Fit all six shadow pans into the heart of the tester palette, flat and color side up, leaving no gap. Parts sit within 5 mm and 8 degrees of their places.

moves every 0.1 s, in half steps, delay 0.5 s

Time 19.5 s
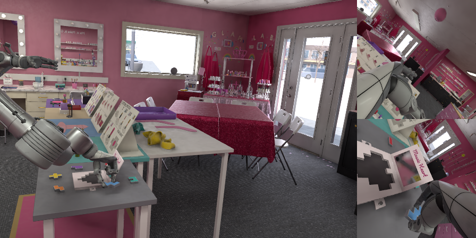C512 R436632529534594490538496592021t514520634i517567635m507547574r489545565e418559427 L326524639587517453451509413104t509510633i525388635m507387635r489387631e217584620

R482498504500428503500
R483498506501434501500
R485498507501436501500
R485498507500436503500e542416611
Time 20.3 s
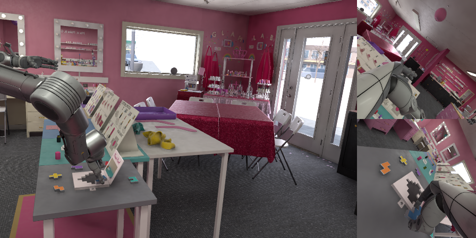C512 R425632533524594525435496576021t514521634i517567635m507548570r489546563e430527438 L326524639587517453451509413104t509510633i525388635m507387635r489387631e217584620

R468512536497420500500e507536599 Le503502503
R464514540497424500500e501546599
R464510540497436500500e495532593
R465514536497450500500e491524586
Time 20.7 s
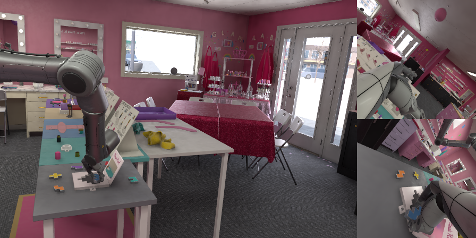C512 R422632536510594533408497538021t514521634i517567635m507548570r489546563e435518460 L326524639587517453451509413104t509510633i525388635m507387635r489387631e217584619

R473514527499470499500
R482512516499486499500t500507499i501494498
R490508504t500505499i500496499m500500501
Rt500505499m500500502r500499501
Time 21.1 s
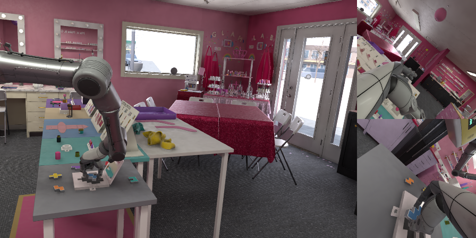C512 R413635544490594533402497479021t514521634i517567635m507548570r489546563e436525479 L327524639587517453451509413104t509510633i525388635m507387635r489387631e217584620

R500500497t500505499r500499502
Rt500505500i501495499m500500502
hold
hold
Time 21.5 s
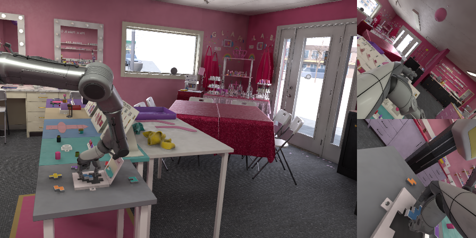C512 R409638548486594530406497465021t514520634i517568635m507548570r489546563e434528488 L326524639587517453451509413104t509510633i525388635m507387635r489387631e217584619

hold
R496500496504502504500
R493500493509504506500
R496500493507504504500
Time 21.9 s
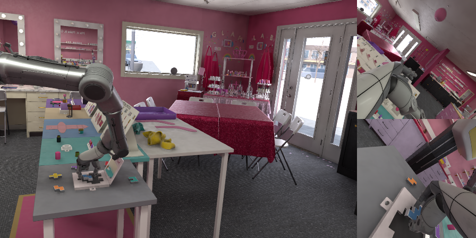C512 R409638548486594530406497465021t514521634i517568636m507548572r489545564e434528488 L326524639587517453451509413104t509510633i525388635m507387635r489387631e217584619

R497500494504502501500
R499504499
R499506499
R499504499
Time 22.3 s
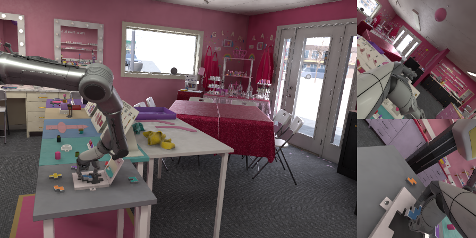C512 R408638548484594532406496466021t514521634i517568636m507548573r489545564e435529485 L326524639587517453451509413104t509510633i525388635m507387635r489387631e217584619

R500502497
hold
R499500499
R499500499
